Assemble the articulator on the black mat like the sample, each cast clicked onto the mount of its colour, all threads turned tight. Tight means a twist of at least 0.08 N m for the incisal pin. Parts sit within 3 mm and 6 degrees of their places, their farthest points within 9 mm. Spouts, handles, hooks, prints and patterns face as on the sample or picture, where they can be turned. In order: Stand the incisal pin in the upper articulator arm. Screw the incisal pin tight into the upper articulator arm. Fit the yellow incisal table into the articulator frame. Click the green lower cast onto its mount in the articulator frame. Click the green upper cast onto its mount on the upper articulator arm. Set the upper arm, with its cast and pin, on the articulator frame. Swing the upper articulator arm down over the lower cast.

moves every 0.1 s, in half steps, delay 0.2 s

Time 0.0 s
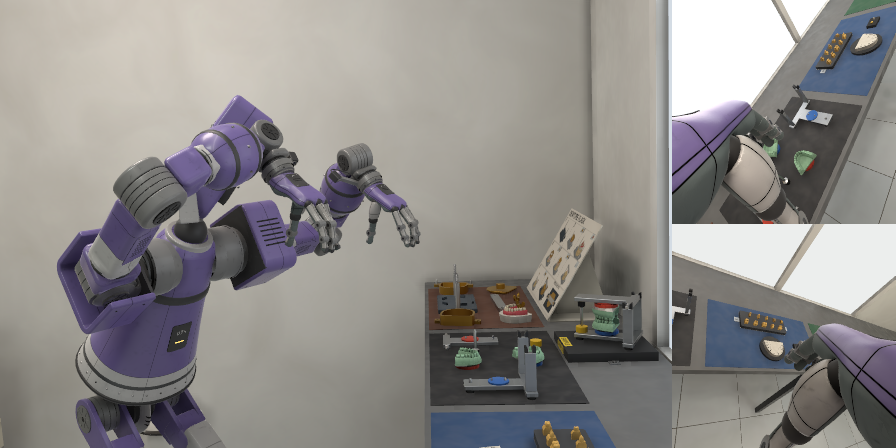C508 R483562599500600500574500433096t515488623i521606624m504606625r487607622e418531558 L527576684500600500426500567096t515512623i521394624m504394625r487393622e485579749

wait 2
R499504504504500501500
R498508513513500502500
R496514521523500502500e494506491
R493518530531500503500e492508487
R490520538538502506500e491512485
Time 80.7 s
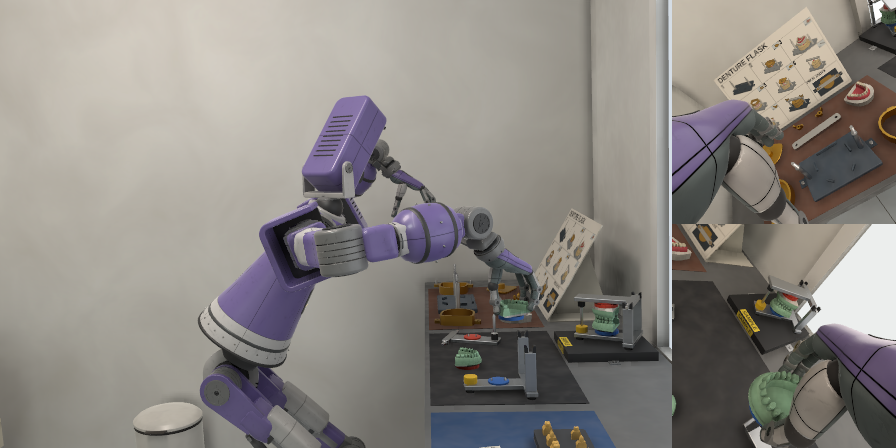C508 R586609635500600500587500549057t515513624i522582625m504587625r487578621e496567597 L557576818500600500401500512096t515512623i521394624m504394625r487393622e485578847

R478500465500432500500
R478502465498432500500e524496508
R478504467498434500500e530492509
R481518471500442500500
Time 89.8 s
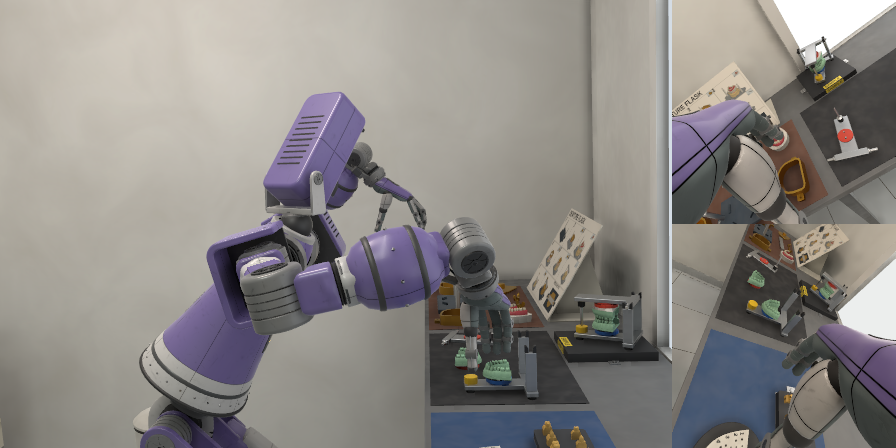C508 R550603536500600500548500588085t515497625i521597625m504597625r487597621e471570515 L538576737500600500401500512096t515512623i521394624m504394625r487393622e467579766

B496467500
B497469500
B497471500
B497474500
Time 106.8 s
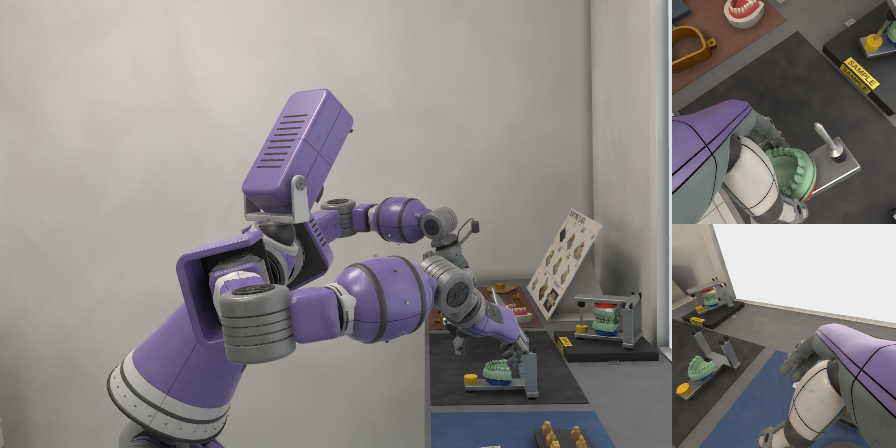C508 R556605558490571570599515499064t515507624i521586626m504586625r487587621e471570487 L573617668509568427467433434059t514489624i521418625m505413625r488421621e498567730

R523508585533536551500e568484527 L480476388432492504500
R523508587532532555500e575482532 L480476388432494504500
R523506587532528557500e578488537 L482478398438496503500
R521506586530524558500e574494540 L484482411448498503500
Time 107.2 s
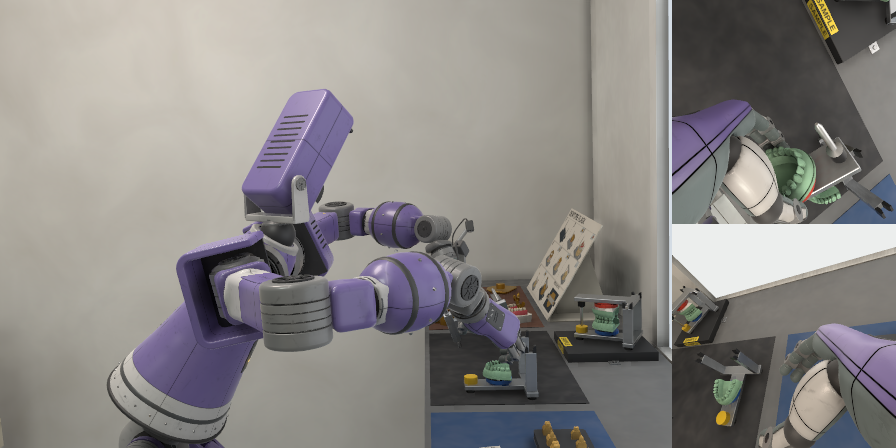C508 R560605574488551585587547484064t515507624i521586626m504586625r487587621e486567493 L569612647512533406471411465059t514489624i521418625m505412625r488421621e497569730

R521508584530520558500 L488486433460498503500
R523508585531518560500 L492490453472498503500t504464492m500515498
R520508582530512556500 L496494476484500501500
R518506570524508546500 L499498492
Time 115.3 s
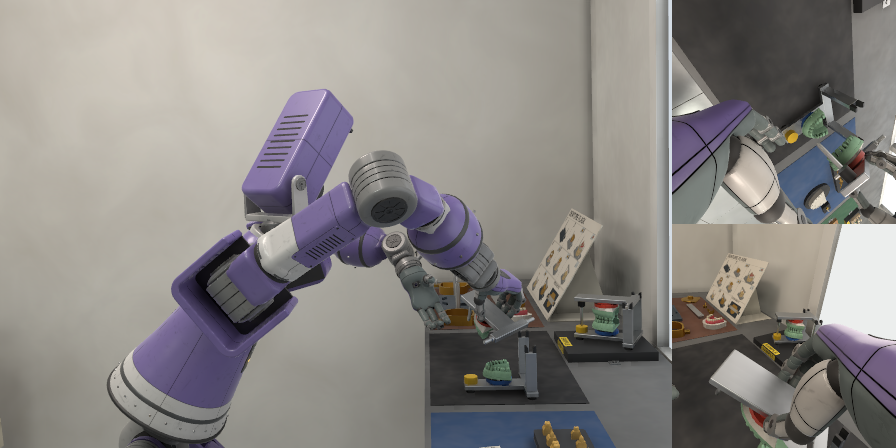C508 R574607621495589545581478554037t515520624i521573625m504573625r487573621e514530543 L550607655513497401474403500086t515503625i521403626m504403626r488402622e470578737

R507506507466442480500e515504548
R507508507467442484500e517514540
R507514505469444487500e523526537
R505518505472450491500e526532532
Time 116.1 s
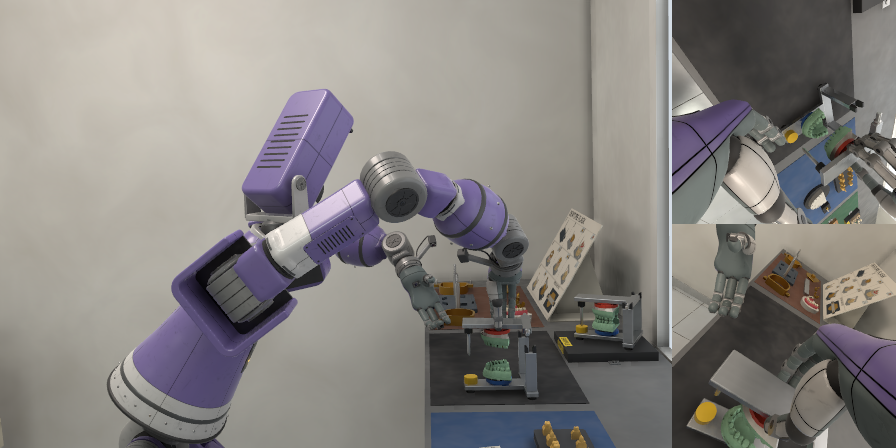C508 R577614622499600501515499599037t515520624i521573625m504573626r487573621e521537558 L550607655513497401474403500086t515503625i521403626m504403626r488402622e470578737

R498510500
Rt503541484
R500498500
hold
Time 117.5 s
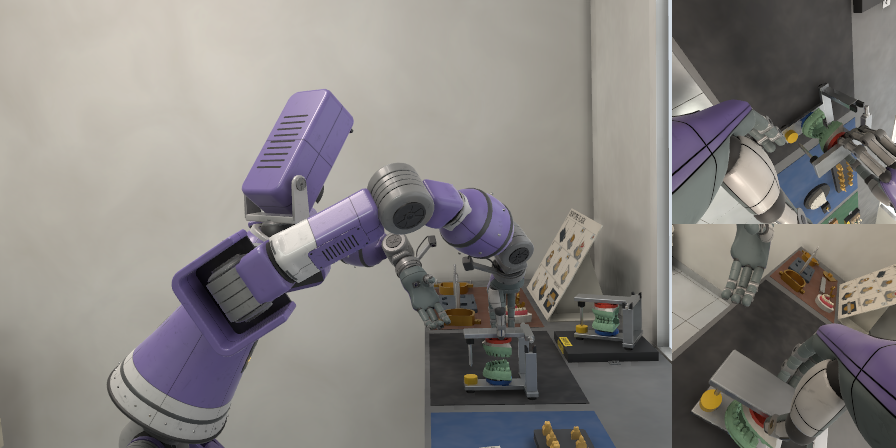C508 R577616622499600499513501599037t515520624i521573625m504573626r487573621e523539558 L550607655513497401474403500086t515503625i521403626m504403626r488402622e470578737

R500510500e506514491
R500508500e505510493
R500508500e503510493
R500508500e503510493
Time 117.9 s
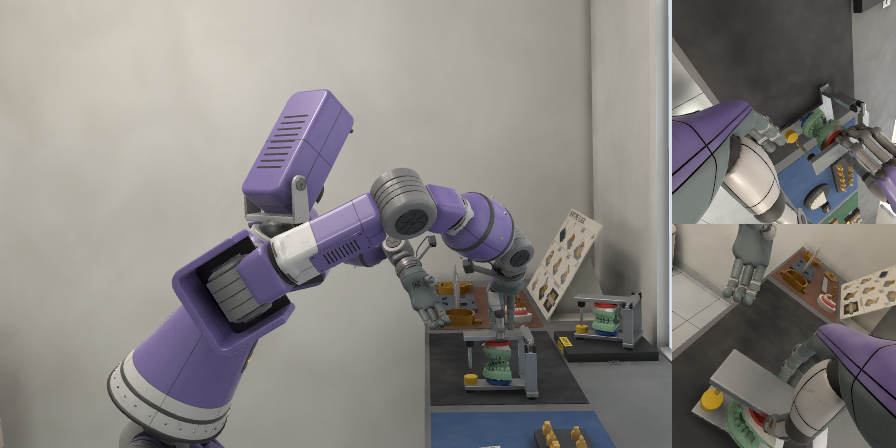C508 R577618622499600499512501599037t515520624i521573625m504573626r487573621e524542556 L550607655513497401474403500086t515503625i521403626m504403626r488402622e470578737

R500508500e503510493
R500508500e505512493
R500510498e505512493
R500508500e503510493
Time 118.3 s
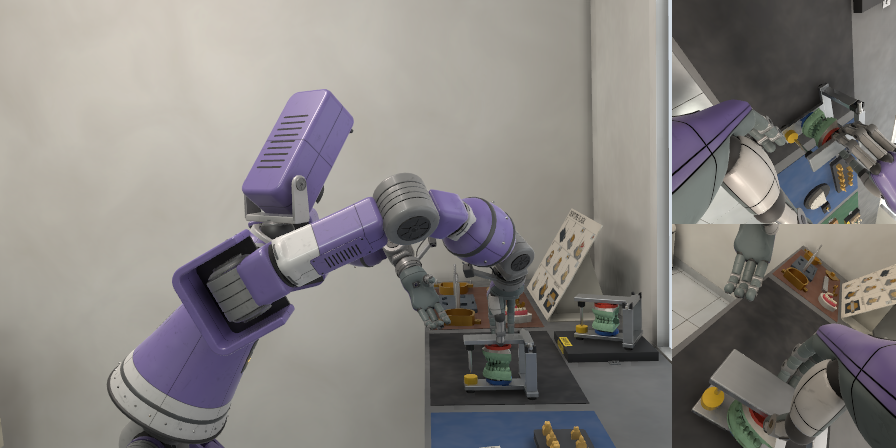C508 R577621622499600499512501599037t515520624i521573625m504573626r487573621e525545555 L550607655513497401474403500086t515503625i521403626m504403626r488402622e470578737

R500508500e503510493
R500508500e503512491
R500510498e503510495
Re502506498
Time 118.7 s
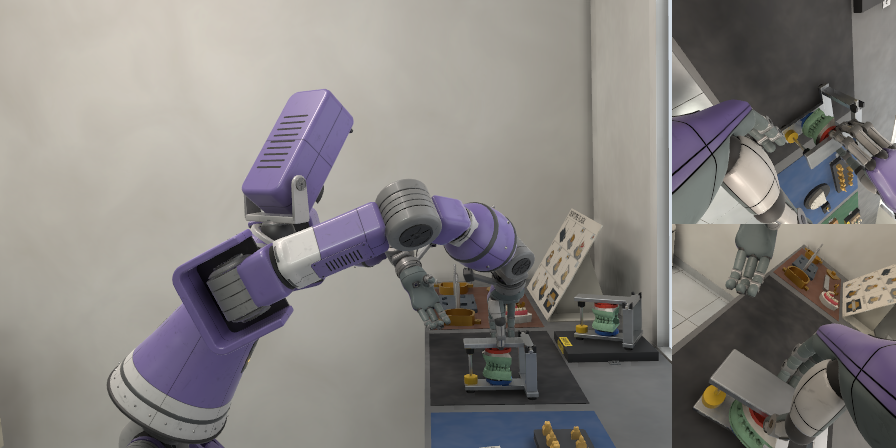C508 R577622622499600500512501599037t515520624i521573625m504573625r487573621e525547554 L550607655513497401474403500086t515503625i521403626m504403626r488402622e470578737

R500500500
hold
hold
hold
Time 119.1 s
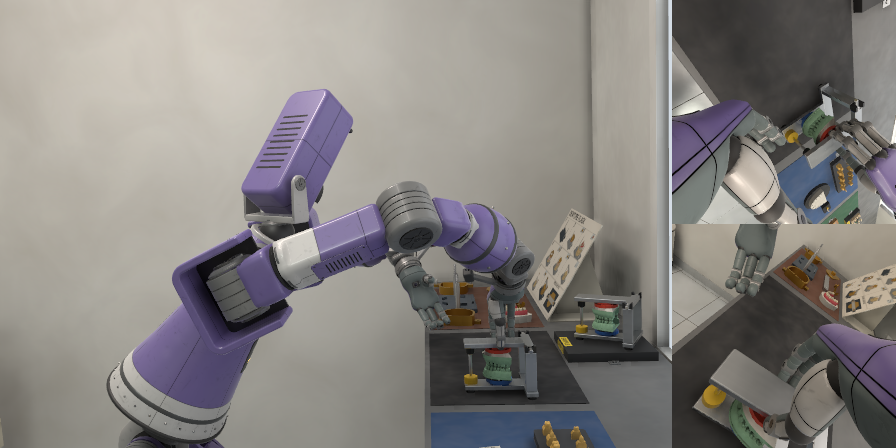C508 R577622622499600499512501599038t516520624i521573625m504573626r487573621e525547553 L550607655513497401474403500086t515503625i521403626m504403626r488402622e470578737

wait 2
Rt503535488i499479494m500489497r500495499
Rt501516497i499491498m500495499r500498500
Rt500499500i500501500m500501500r500501500e500508490
R500502500
Rt500499500i501502500m500502500r500502500
Rt500499500i500502500m500502500r500503500e503510493
R500496500t500496500i500504500m500504500r500505500
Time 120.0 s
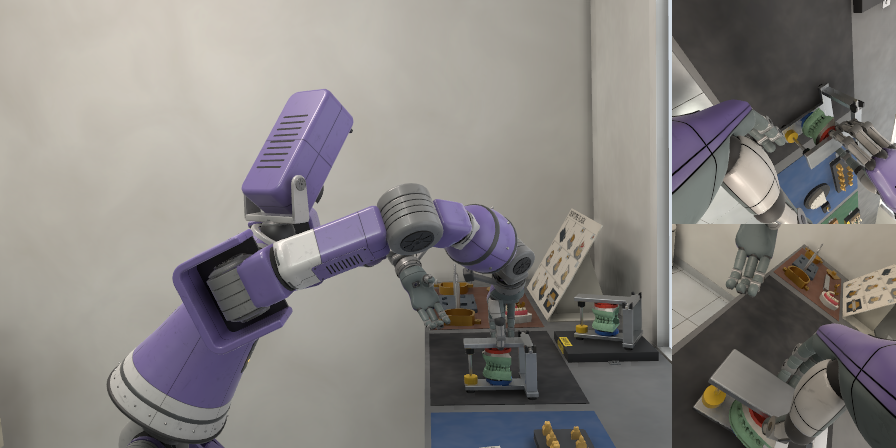C508 R577622622499600499512501599042t516518624i521575625m504575626r487574621e526548552 L550607655513497401474403500086t515503625i521403626m504403626r488402622e470578737

R500488500t500490500i500509500m500509500r500510500e501504492
R500476500t500488500i500513500m500512500r500513500e499498492
R498468498t499492500i500509500m500508500r500509500e497500484
R487458494i499503500r500503500e492490475
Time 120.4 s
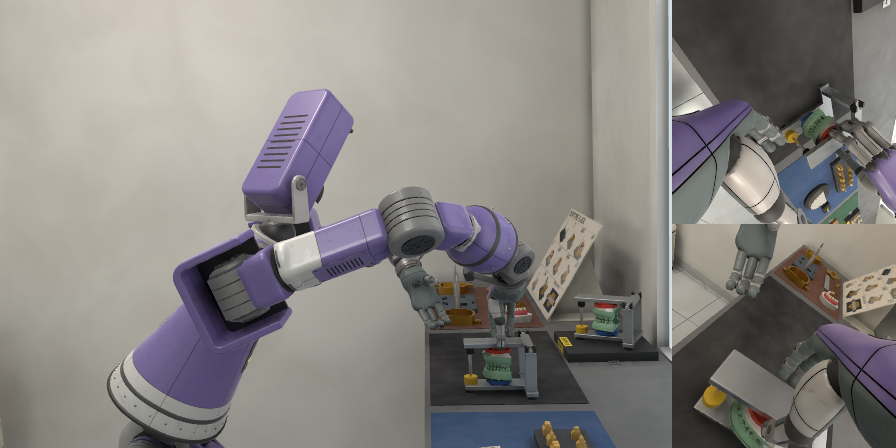C508 R577621622499600499512501599055t516512625i522581626m504581626r487582622e526549551 L550607655513497401474403500086t515503625i521403626m504403626r488402622e470578737

R475450486e484478464
R457442475
R442442468
R433448467
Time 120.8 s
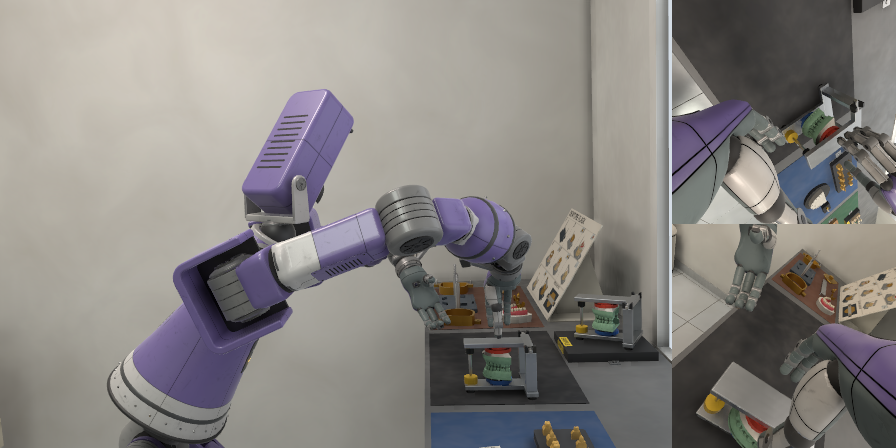C508 R573612620499600499512501599066t515506625i521587626m504587626r487588622e522544544 L550607655513497401474403500086t515503625i521403626m504403626r488402622e470578737

R438458468
R453468476e469476461
R469478483e482496469
R484490493e495504485
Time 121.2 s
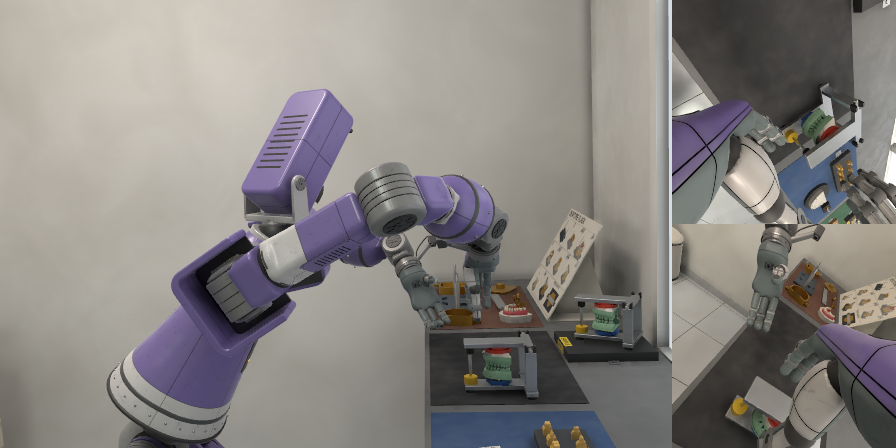C508 R560601613500600500512500599066t515506625i521587626m504587626r487588622e514535534 L550607655513497401474403500086t515503625i521403626m504403626r488402622e470578737

Re499504494
hold
hold
hold
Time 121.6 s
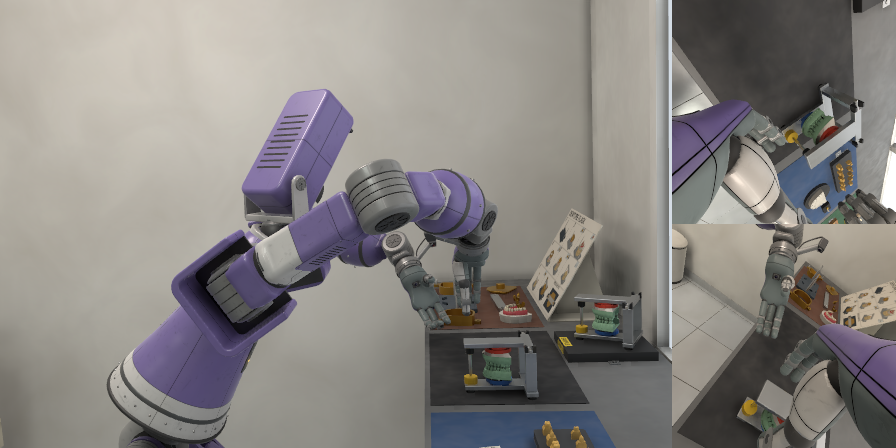C508 R558600612499600499512501599066t515506625i521587626m504587626r487588622e513536532 L550607655513497401474403500086t515503625i521403626m504403626r488402622e470578737

hold
R500502500
hold
R500502498
hold
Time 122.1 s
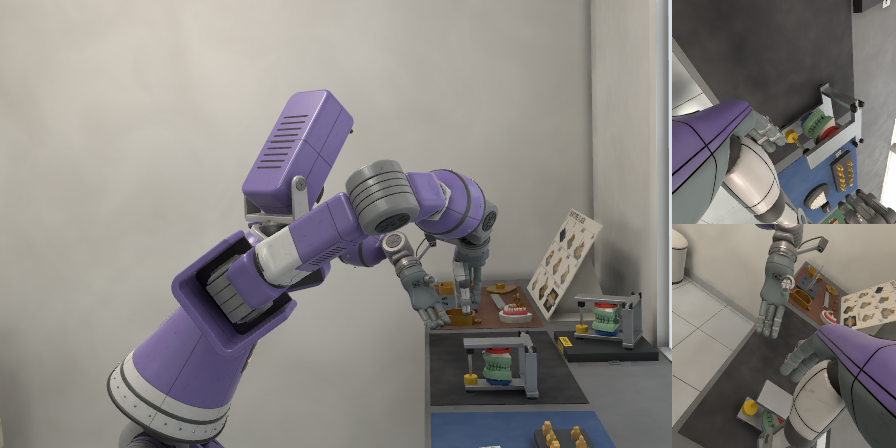C508 R558600612499600499512501599066t515506625i521587626m504587626r487588622e513536532 L550607655513497401474403500086t515503625i521403626m504403626r488402622e470578737

hold
hold
hold
hold
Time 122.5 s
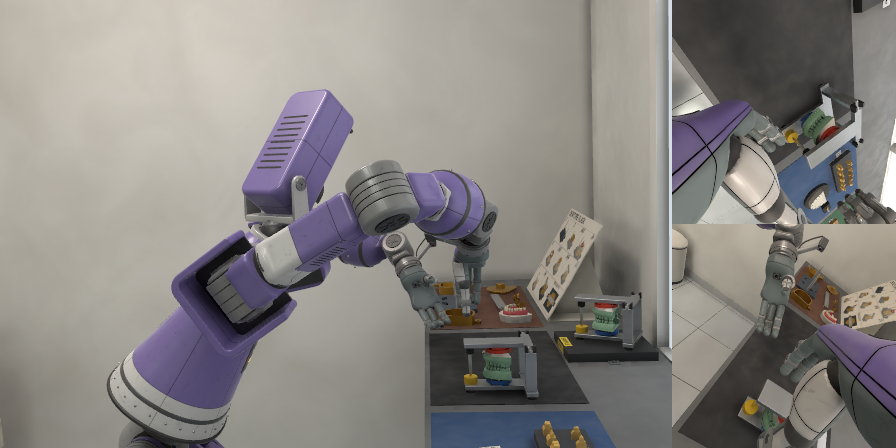C508 R558600612499600499512501599066t515506625i521587626m504587626r487588622e513536531 L550607655513497401474403500086t515503625i521403626m504403626r488402622e470578737

hold
hold
hold
hold
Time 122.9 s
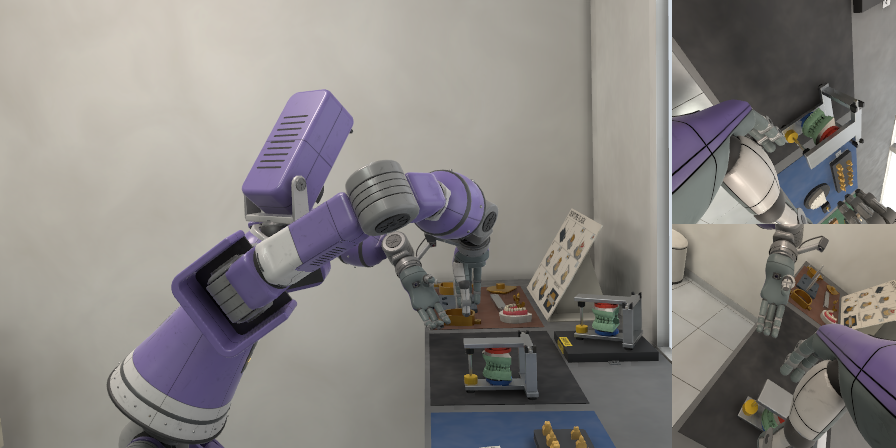C508 R558600612499600499512501599066t515506625i521587626m504587626r487588622e513536531 L550607655513497401474403500086t515503625i521403626m504403626r488402622e470578737

hold
hold
hold
hold
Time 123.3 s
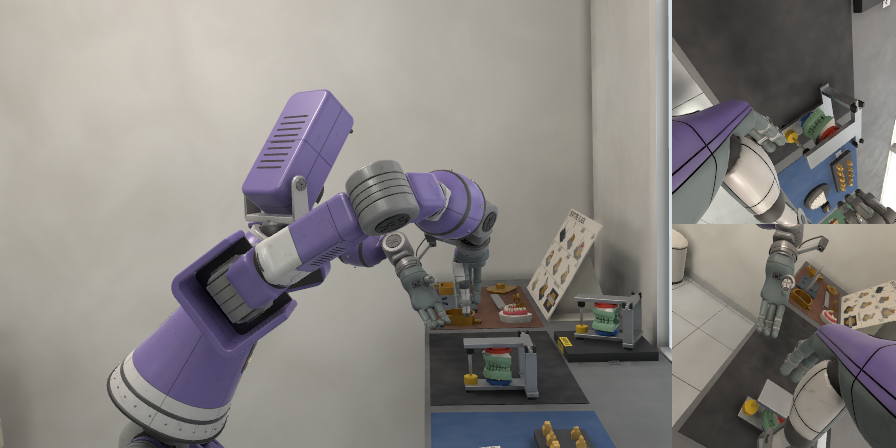C508 R558600612499600499512501599066t515506625i521587626m504587626r487588622e513536531 L550607655513497401474403500086t515503625i521403626m504403626r488402622e470578737

done
